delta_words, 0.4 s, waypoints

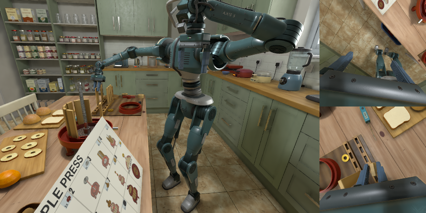R -522 334 1250, -10 90 -43, -98 0 22, 22. L 126 71 617, 0 100 0, -58 0 81, 110. Base. Camera 490, 1 35 93, 100 -2 0

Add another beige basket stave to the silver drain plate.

R right 0 close 22 B500500500
